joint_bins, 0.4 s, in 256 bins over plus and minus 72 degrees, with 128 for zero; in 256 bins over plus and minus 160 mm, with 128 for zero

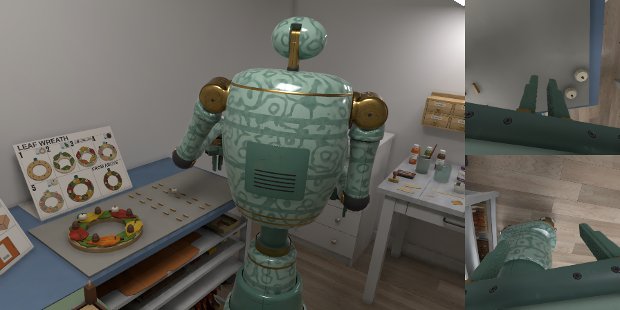R joints 5 4 -12 95 43 -118 52, 362 -196 789, 0 0 -100, 0 -100 0, 110. L joints 13 28 -7 106 85 -141 112, 389 332 902, 0 0 -100, 69 -73 -1, 16. Torso joints 427. Base. Camera -1131 -106 1530, 92 22 -33, 25 -97 6

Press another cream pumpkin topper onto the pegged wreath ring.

128 128 128 128 128 128 128 255 143 114 115 104 105 144 119 37 128 128 128 128
